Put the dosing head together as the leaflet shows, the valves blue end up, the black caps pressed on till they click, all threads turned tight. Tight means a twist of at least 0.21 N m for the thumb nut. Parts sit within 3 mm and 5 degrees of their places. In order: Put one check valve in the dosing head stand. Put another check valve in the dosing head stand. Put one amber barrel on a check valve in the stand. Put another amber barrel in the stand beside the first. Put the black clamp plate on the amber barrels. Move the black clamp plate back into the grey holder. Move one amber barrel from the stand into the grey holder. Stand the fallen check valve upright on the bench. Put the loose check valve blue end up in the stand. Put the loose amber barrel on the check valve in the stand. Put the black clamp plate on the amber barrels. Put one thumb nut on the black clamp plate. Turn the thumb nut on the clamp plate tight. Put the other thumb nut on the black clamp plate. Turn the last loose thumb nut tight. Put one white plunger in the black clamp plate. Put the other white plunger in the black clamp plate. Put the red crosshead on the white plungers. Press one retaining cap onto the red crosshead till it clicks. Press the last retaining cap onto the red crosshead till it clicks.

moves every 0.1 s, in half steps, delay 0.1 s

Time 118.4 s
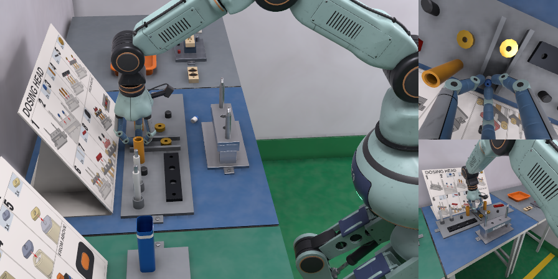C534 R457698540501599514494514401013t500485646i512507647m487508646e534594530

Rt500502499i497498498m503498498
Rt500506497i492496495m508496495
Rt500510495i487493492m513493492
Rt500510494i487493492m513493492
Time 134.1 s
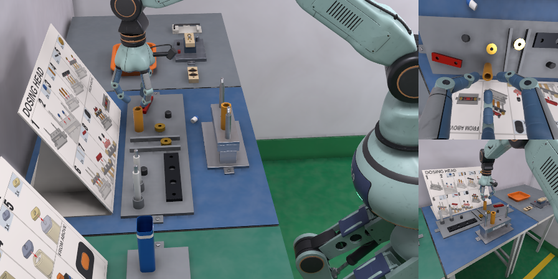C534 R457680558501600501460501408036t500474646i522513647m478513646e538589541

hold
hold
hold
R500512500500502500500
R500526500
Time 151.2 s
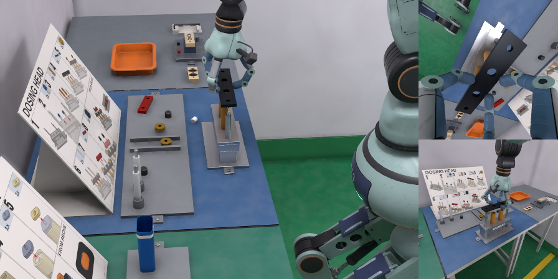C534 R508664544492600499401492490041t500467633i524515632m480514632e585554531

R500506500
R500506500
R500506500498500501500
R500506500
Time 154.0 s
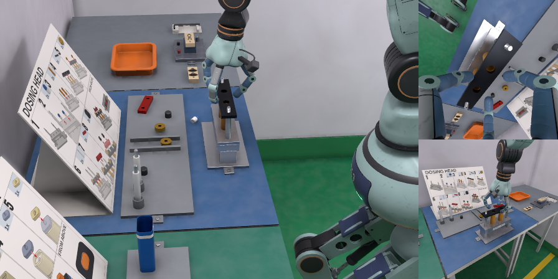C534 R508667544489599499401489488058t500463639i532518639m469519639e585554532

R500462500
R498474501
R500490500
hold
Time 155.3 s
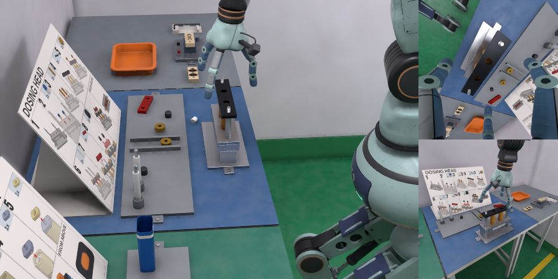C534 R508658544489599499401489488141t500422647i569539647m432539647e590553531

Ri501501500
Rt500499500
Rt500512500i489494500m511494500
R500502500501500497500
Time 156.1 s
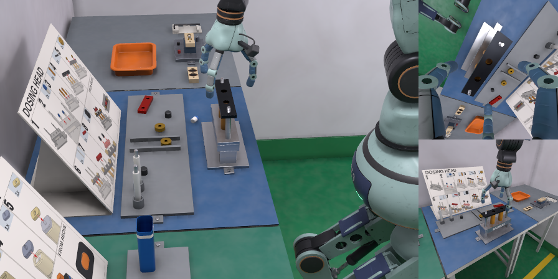C534 R508659544491600500401491489115t500433646i556532647m444532646e589553531

R498504501t500506500i490494500m511494500
R500504500501500497500t500507500i490494500m511494500
R502504499501500497500t500508500i490494500m511494500
R500504500501502497500t500509500i490494500m505497500
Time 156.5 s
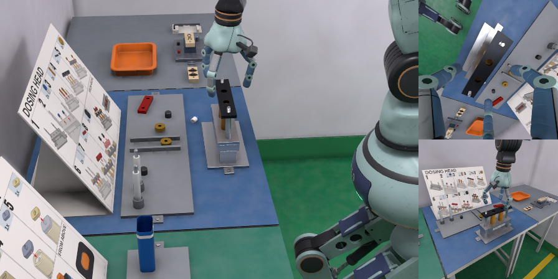C534 R508660544493600499401493490090t500441647i544525647m457525646e587553531

R498504501500502496500t500509500i496498500m504497500
R500504500t500509500i496498500m503498500
R500504500501500497500i499500500m501500500
R500504500501502497500t500502500i493496499m506497499
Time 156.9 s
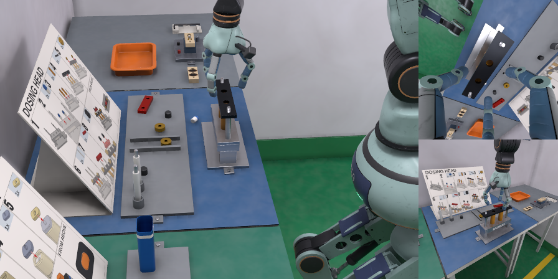C534 R508661544495600500401495491073t500453647i537522647m463521646e585554531

Rt500504500i498499500m502499500
R500504500499500498500t500503500i498499500m502499500
R500504500499500498500t500506499i495497499m505497499
R498502501501500497500t500501500i499500500m501499500
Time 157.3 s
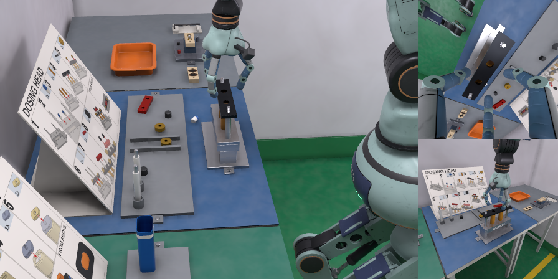C534 R508662544497600500400497491066t500457647i534520647m466520646e584554532

R500502500501500497500t500501500i502501500m498501500
R500504500501502497500
R500504500
R499504498499500498500
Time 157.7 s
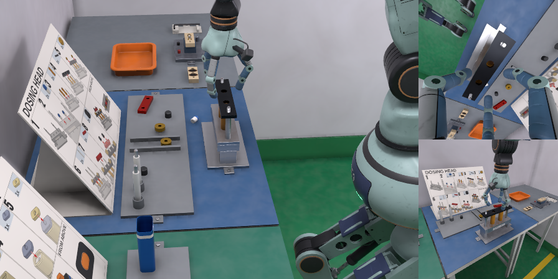C534 R508662544499600501400499492065t500458646i534520646m465520646e583555532

R499502498499500498500
R500502500
R500502500499500498500
R500502500
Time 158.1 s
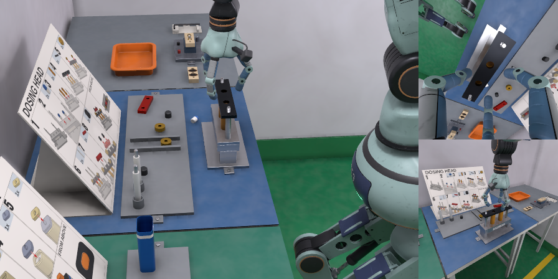C534 R508663544500600500400500492066t500459646i535520646m465520646e582555532

R500502500501502497500
R500502500
hold
hold
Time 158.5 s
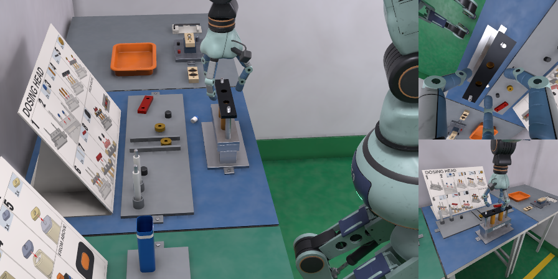C534 R508663544502600501400502493066t500459646i535520646m465520646e581555532

R500512500
R500520500
R500522500
R500520500
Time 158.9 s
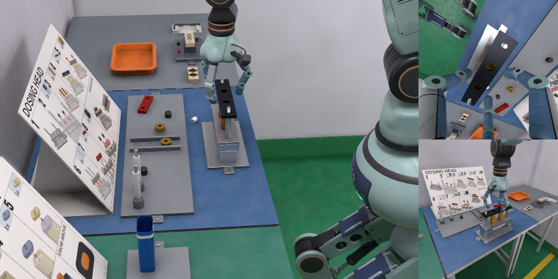C534 R508666544502600501400502493066t500459646i535520646m465520646e580556532

R500516500
R500512500
hold
hold
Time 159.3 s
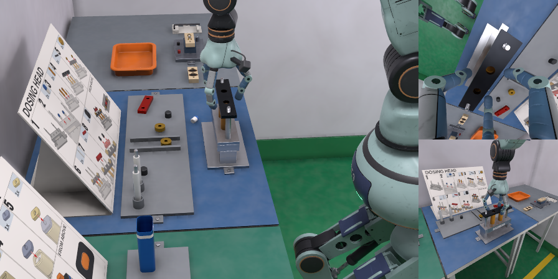C534 R508669544502600501400502493066t500459646i535520646m465520646e578556532

Rt500505500i496498500m503498500
hold
Rt500505500i496498500m504498500
Rt500505500i496498500m503498500
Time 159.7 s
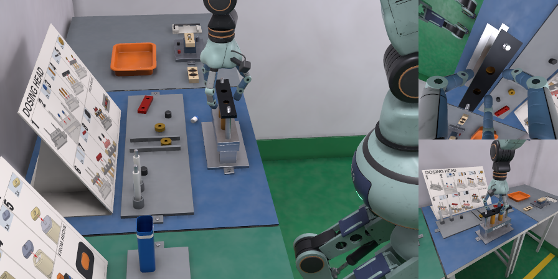C534 R508669544502600501400502493059t500463646i532519646m467519646e578556532

Rt500505500i496498500m503498500
Rt500499500i496498500m503498500
Rt500499500i496498500m503498501
Ri496498501m503498501
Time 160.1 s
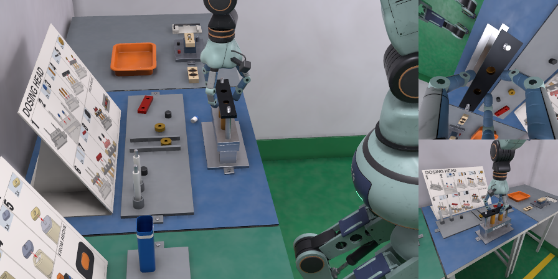C534 R508669544502600501400502493051t500465647i527516646m471517646e578556532

Ri496498500m504498500
Ri496497500m505497500
Ri495497500m505497500
Ri500499500m504497500
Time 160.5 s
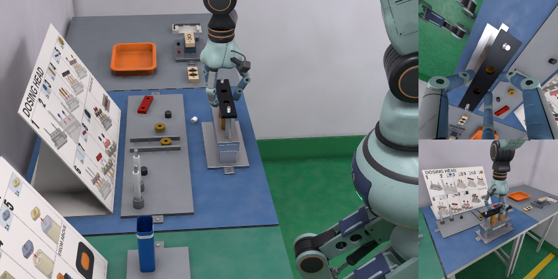C534 R508669544502600501400502493046t500464647i523514647m475515647e578556532

Rm505497500
Rm505497500
Rm505496500
Rm506496499
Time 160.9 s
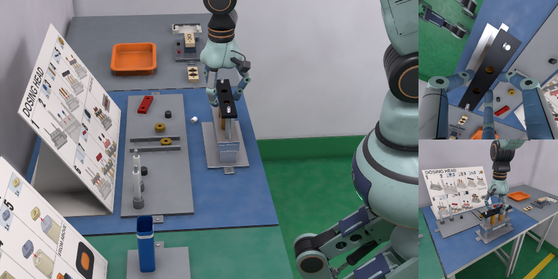C534 R508669544502600501400502493043t500464647i523514647m479513648e578556532

Rm506495499
Rm506495499
Rm506494499
Rt500504499i496497498m505495497
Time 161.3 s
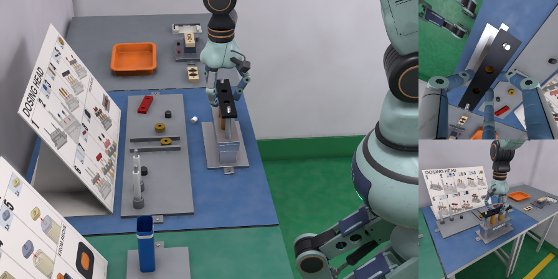C534 R508669544502600501400502493041t500463647i524514647m483513648e578556532

Rt500507498i491495497m508492495
Rt500510497i488493495m511490492
Ri492494497m509490494
Rt500511497i496494498
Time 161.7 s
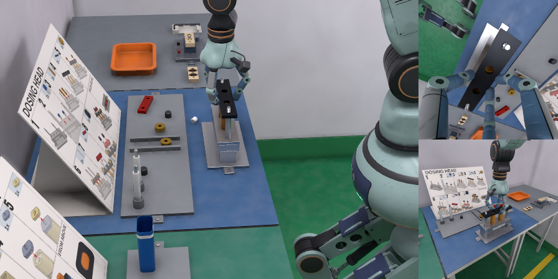C534 R508669544502600501400502493033t500465646i516512644m488512645e578557532

Ri499494499m505490496
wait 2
R502496499t500510498m504489497
R502490499
R503486501
R503484501t500511497i499493498
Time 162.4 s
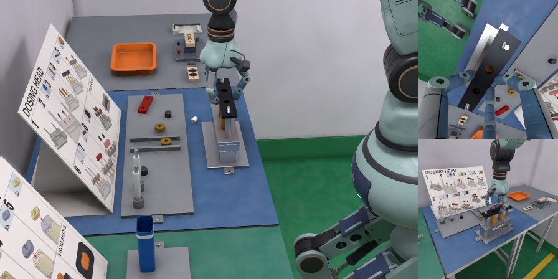C534 R508669544502600501400502493032t500464647i516512645m488512646e578556532

R502480499
R502474499m503488496
R502472499
R502476499i500493499
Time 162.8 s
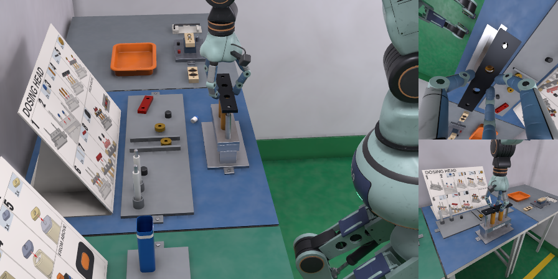C534 R508665544501600501400501493032t500465647i517512645m488512646e580555532

R500486500
R498494501i500494499m502489497
hold
hold
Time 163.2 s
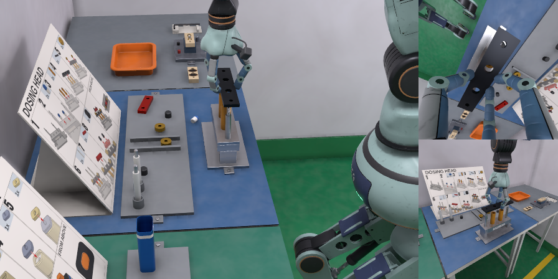C534 R508661544502600501400502493032t500463647i517510645m488510646e582555532

R498488501
R491480499
R475484497499500498500i501494499m501490497
R454498497
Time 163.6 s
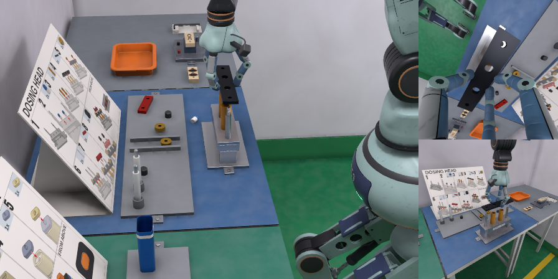C534 R508659544502600501400502493032t500463647i517510645m488510646e582555532

R431518496499500498500
R413534494499500498500
R406548493499500498500
R406556493499500498500
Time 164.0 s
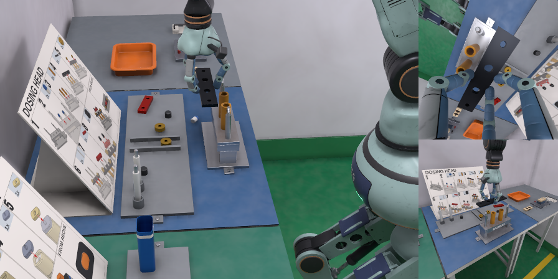C534 R493662543504600500400504493032t500463647i518510645m488510645e569561533

R409560494501502497500
R409562494
R409566494500500500500
R416566495500500500500
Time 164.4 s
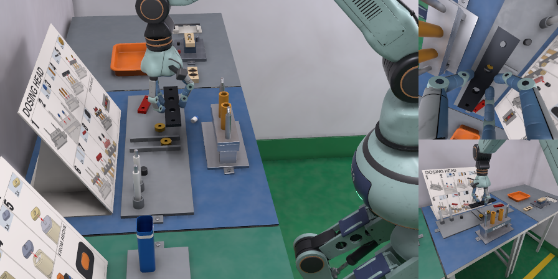C534 R473675541507600500400507494032t500463647i518510645m488510645e548576534

R425566496500500500500
R438560495500500500500
R455550497500500500500
R473536498
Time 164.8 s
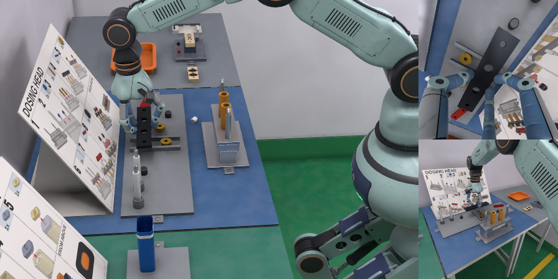C534 R457689540508600500401508494032t500463647i518510645m488510645e533596534

R487526501
R496518502
R500510500
R500502500
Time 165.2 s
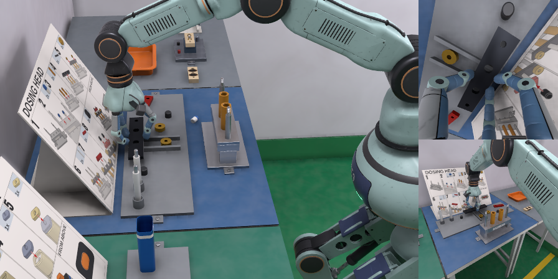C534 R453696540508600500401508494032t500463647i518510645m488510645e529602534

hold
hold
R500502500
R500506500498502501500
R498506501
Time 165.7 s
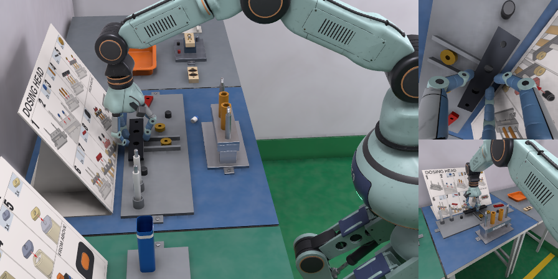C534 R453697540508600500400508494032t500463647i518510645m488510645e529602534

R499506503
R500506500
R500504500500502500500t500510497i500496499m502495498
Rt500503500i500499500m500498500
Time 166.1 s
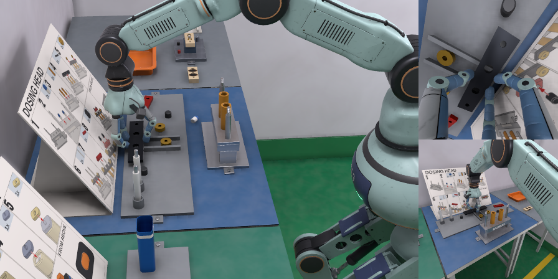C534 R453698540508600499400508495032t500463647i518510645m488510645e529603534

Rt500499500i501501500m499500500
Rt500497500i503502500m497501500
Rt500495499i505502500m495502500
Rt500490499i515508501m477510500
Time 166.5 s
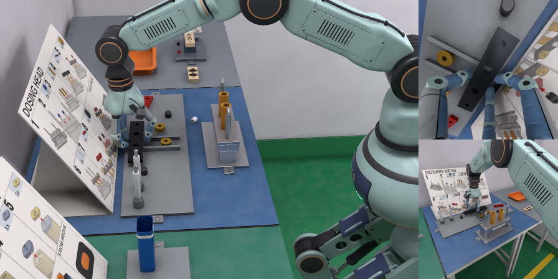C534 R453698540508600499400507496037t500460647i519511645m487512645e529603534

Rt500494500m478509501
Rt500501500i510506501m485506501
Rt500507500
hold
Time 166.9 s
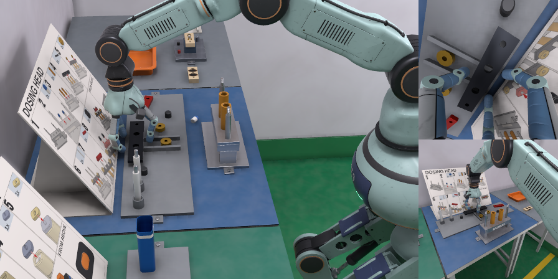C534 R453698540508600499400508496065t500455647i533518646m467520646e529603534

Rt500504500
hold
hold
R502478499t500506500i495498500m505497500
R509454501t500512500i490495500m510494500
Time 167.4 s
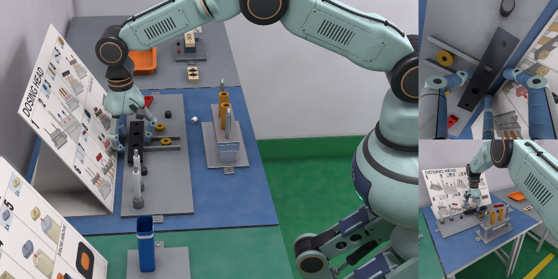C534 R453698540508600499400508496062t500460647i533519646m466520647e529603534

R535440505499500503500t500509500i493496500m507495500
R560440510t500504499i495497499m505497499
R575438515501500502500t500503500i497498500m503498500
R582440516501500502500t500503499m503498499
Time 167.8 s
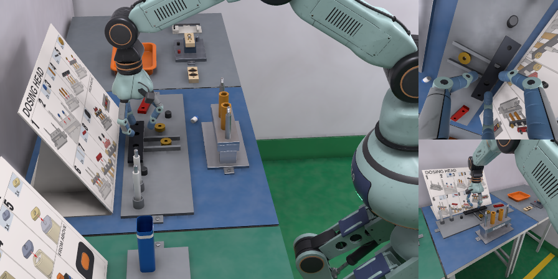C534 R460687541506600499400506496043t500471646i526515646m474515646e536590535

R588442516501500502500t500506498i494497498m506496498
R591446517501500502500t500501500i499499500m501499500
R593448516t500503500i496497499m504498499
R591452517500500500500t500499501i500500501m500500501
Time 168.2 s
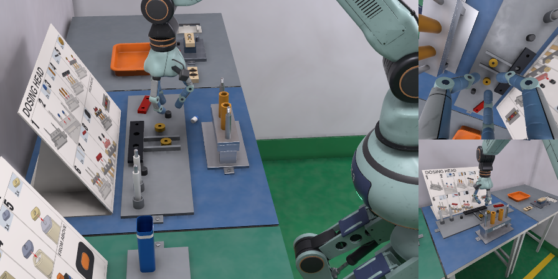C534 R479674545503600499400503495033t500475645i521513645m479512645e554571535

R594458518501500502500t500503499i495497499m505497499
R594464518t500498501i503502501m497502501
R584476516502500499500i503502501m497502501
R566490514
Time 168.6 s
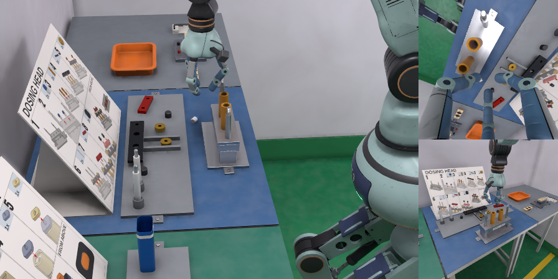C534 R499664548501600500400501495030t500476646i519511645m481511645e574558534

R543506511
R526516505
R510512503500502500500
R503504501
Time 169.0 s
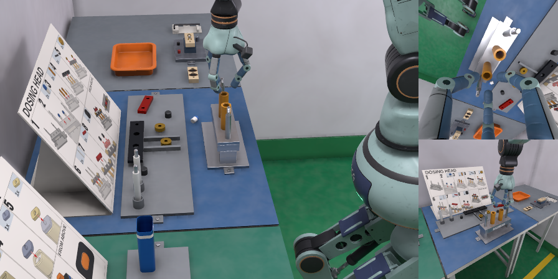C534 R510665550501600500400501495036t500474647i523513646m477513646e581555533

R500500500500500500500
hold
R498502501
R500514500
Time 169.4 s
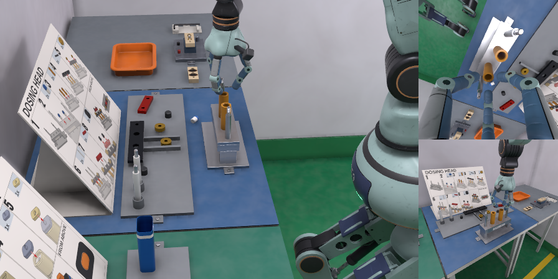C534 R510665551500600500400500496036t500474647i523513646m477513646e581555533

R500526500501500497500
R499528498
R500526500
R500522500
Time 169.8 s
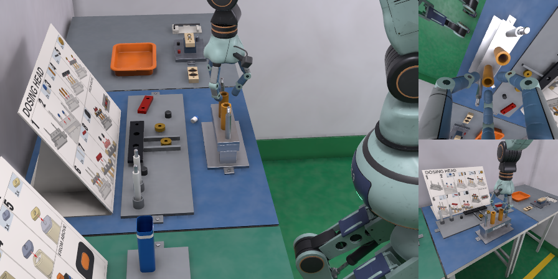C534 R510670550502600501400502496036t500474647i523513646m477513646e578556534

R500516500
hold
hold
Rt500505500i496498500m504498500
hold
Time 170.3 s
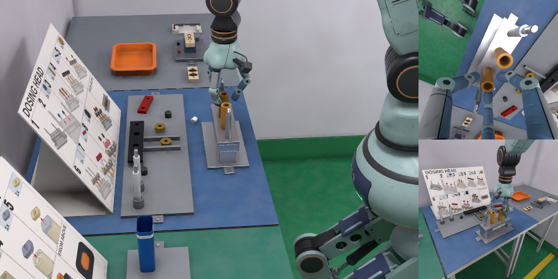C534 R510673550502600501400502496036t500474647i523513646m477513646e577557534

Rt500505500i496498500m504498500
Rt500505500i496498500m504498500
Rt500505500i496498500m504498500
Rt500505500i496497500m504497500
